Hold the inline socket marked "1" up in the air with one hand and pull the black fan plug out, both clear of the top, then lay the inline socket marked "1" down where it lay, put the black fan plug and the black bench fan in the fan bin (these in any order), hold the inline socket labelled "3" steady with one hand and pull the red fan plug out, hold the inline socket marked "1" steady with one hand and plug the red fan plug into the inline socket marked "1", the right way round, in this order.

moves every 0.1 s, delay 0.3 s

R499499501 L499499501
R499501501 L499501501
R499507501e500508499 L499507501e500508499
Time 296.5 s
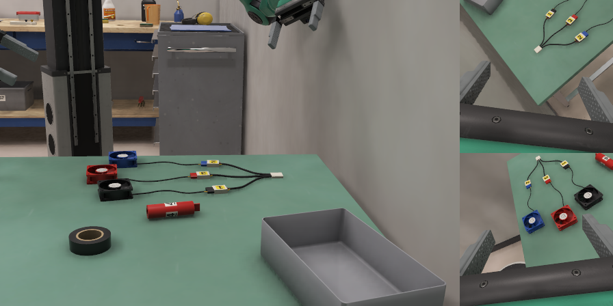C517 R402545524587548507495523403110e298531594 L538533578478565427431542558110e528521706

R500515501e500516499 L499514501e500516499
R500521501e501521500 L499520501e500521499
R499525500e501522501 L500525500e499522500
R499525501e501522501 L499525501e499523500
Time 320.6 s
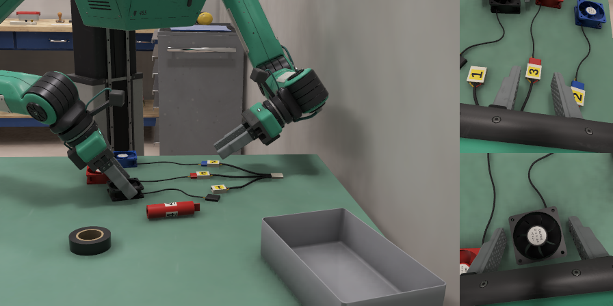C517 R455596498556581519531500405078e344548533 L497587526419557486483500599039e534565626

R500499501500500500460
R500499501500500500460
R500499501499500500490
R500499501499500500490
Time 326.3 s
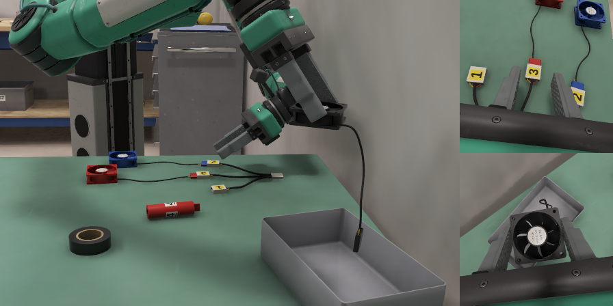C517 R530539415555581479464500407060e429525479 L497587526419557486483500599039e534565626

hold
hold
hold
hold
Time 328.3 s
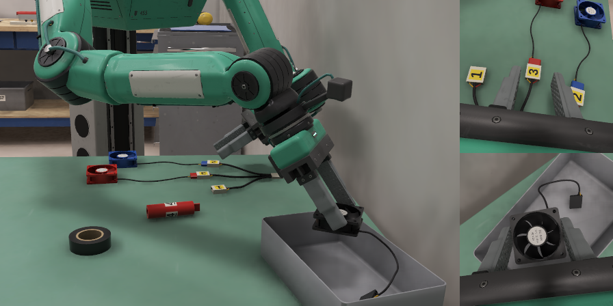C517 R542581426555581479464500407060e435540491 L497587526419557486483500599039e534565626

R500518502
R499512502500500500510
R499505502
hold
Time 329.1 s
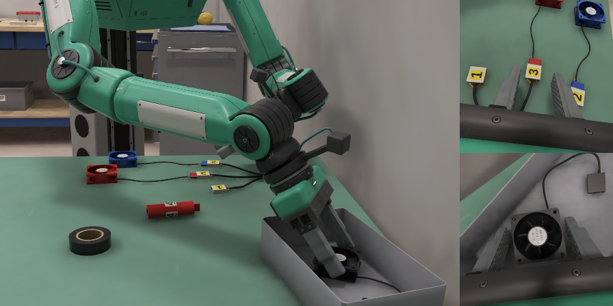C517 R543595427555581479464500407070e438544494 L497587526419557486483500599039e534565626

hold
hold
hold
R500493501
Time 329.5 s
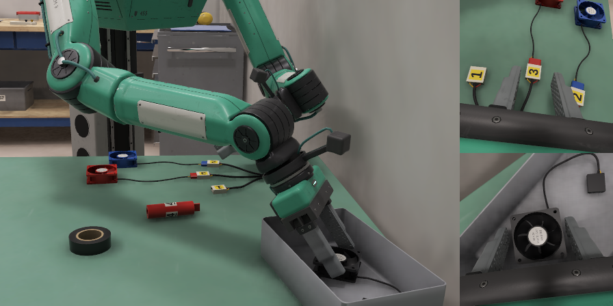C517 R543595427555581479464500407070e438544494 L497587526419557486483500599039e534565626

R500487501
R500478501
R499470502
R496463507499498498500
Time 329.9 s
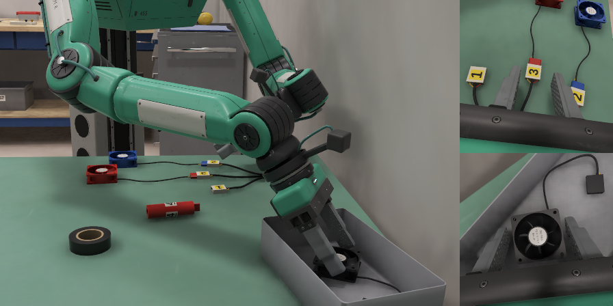C517 R543593427555581479464500407070e437543494 L497587526419557486483500599039e534565626

R492461515499495497494
R483472527500492494500e468512501
R476486539500488490492
R472496545500486488500
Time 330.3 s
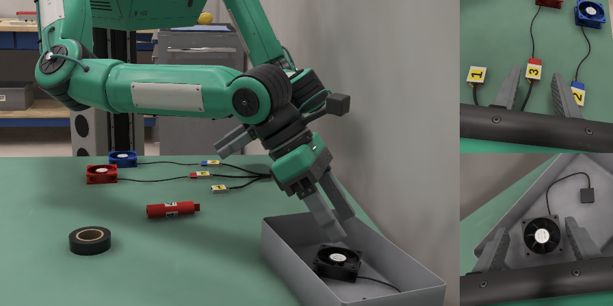C517 R541578429557579480467500406066e431542491 L497587526419557486483500599039e534565626

R471498546499485488495
R471500546499485488500
R471500546500486488495
R471499546500486488500e457510518
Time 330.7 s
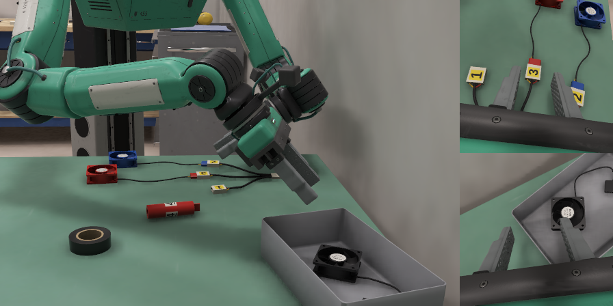C517 R530575447572569491486502401053e409550495 L497587526419557486483500599039e534565626

R471499547499485488496e459508520
R470501546499487490500e460506520
R469503545500490492500
R470505545500494494500
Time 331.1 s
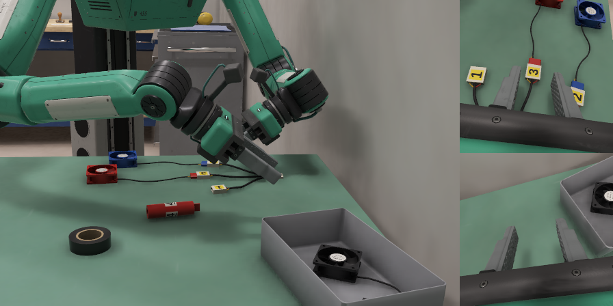C517 R518574466583556507507501400044e388554502 L497587526419557486483500599039e534565626

R470508543500497497496
R469510543
R469510542
R469510543e466495525
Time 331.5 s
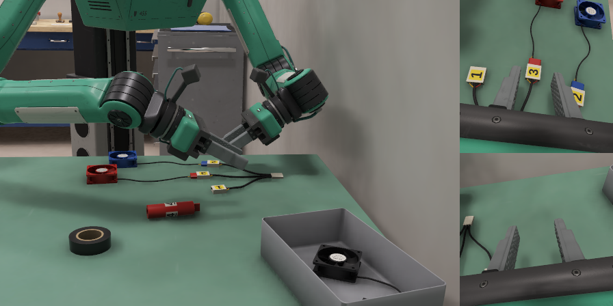C517 R505577485586549514517499401040e370554511 L497587526419557486483500599039e534565626

R470509542500500500496e468495526
R471509542e469492525
R472509540e471490524
R475508535e476490521
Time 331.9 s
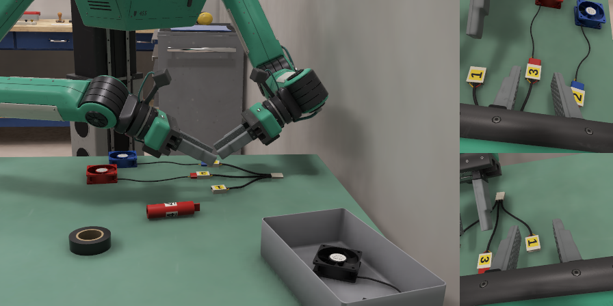C517 R491582503586549514517499401036e355552522 L497587526419557486483500599039e534565626

R480506528e481492517
R486504520e488494512
R491503514e493496508
R496501508e497498503
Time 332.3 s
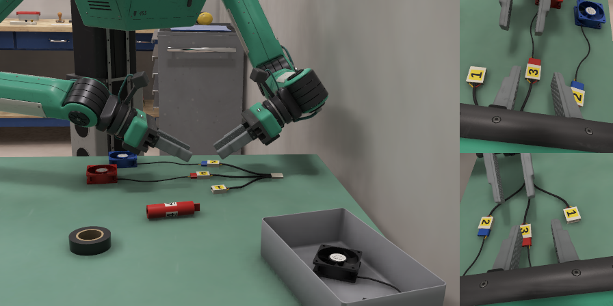C517 R481585518586549514517499401036e343547532 L497587526419557486483500599039e534565626

hold
hold
R500499501
R500500501
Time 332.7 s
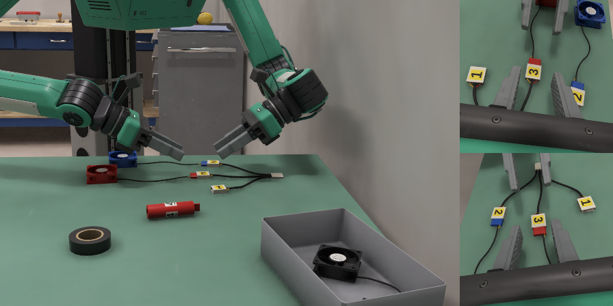C517 R478586521586549515517499401036e341546534 L497587526419557486483500599039e534565626

R503503502 L497503501
R506506503500500500497 L494507500
R510511503 L490513499
R512515503500501500500 L488516498
R511515503 L489517499500501500500
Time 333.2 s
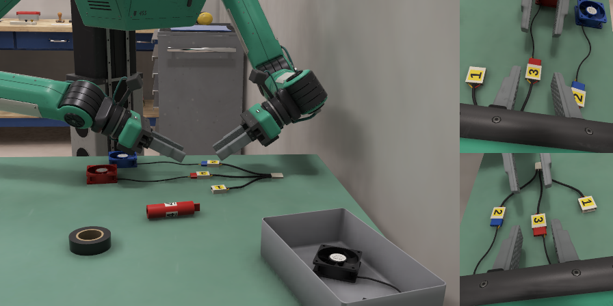C517 R480588522586549515517500401033e343548535 L496589525419557486483500599039e533565626

R508513503 L491514500
R505510502500500500500 L493511500
R504507502 L495508500
R502504501 L498504501
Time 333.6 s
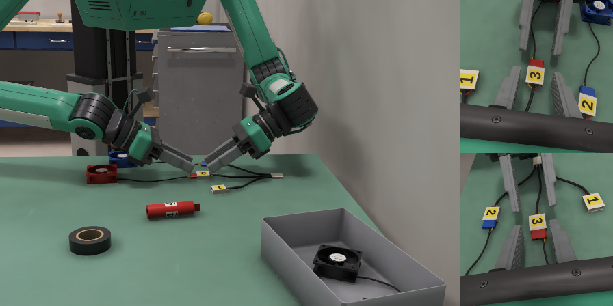C517 R484594522586548514516500401033e347553537 L491596524419557487484500599039e529566624

L500501501
hold
L501499501500500499494
hold
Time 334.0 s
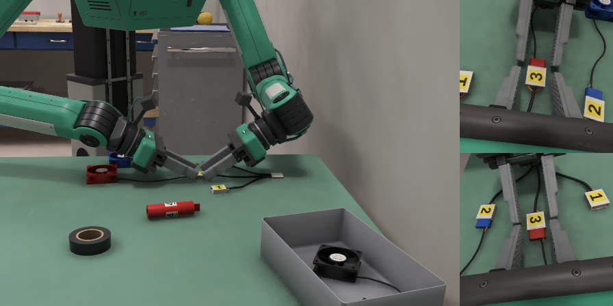C517 R485597522586548514516500401033e349555537 L490598524419557487484500599039e528567624

hold
hold
L499499502500500500467
hold
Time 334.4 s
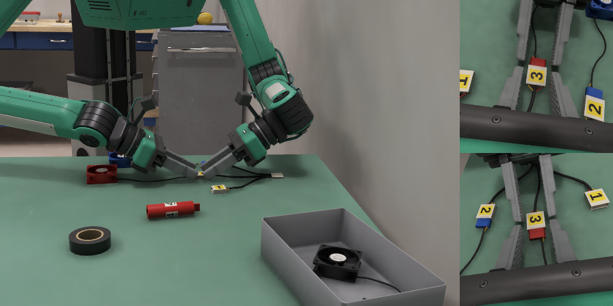C517 R485597522586549514516500401033e349555537 L490598524419558487484500599033e528567624

hold
L500499501
hold
L500495501
R500499502500500500496 L500492501
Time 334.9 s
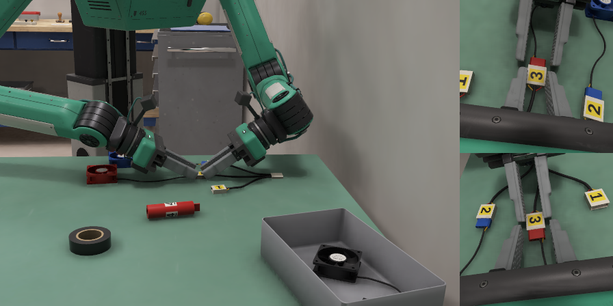C517 R485597522586549514516500401033e349555537 L490598524419558487484500599023e528567624

L500494501
hold
hold
R500499501500500500471
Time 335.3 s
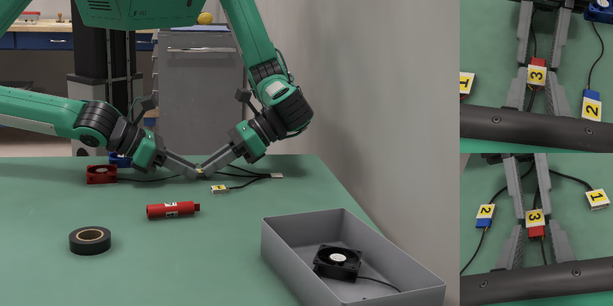C517 R485597523586548514516500401029e349555537 L490596524419558487484500599023e529567624

hold
hold
hold
hold
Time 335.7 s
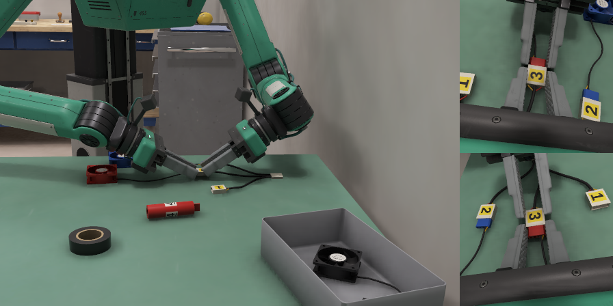C517 R485597523586548514516500401023e349555537 L490596524419558487484500599023e529566624

hold
R500499501500500500511
hold
hold
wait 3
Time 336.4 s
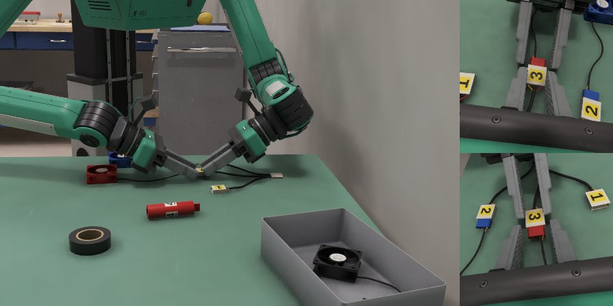C517 R485597523586548514516500401034e349555537 L490596524419558487484500599023e529567624

R499499501
R498499501499500500495
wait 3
R500499501500501500471
hold
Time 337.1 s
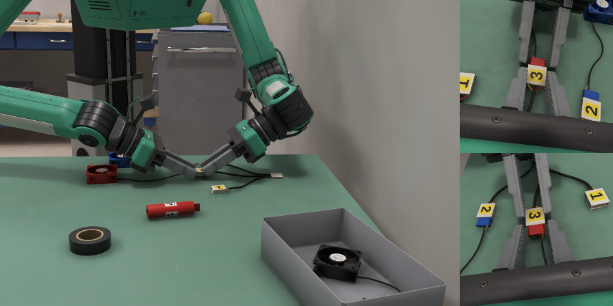C517 R485597523586549514516500401029e348554537 L490596524419558487484500599023e529567624

hold
hold
hold
hold
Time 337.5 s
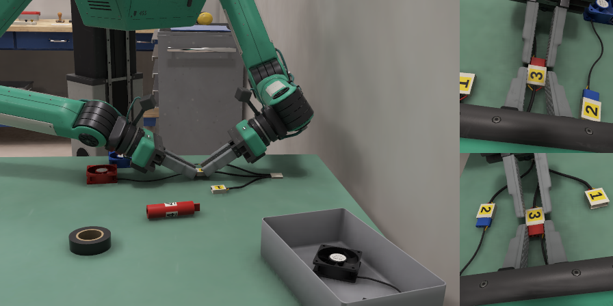C517 R485597522586549513515500401020e348555538 L490596524419558487484500599023e529566624

R497499501 L502499502
R495499500 L503499502
R493499500 L505499502
R492499499500499500500 L506499502
R493500498500497501500
R493500497500496501500 L509500503
R493500501499502501500
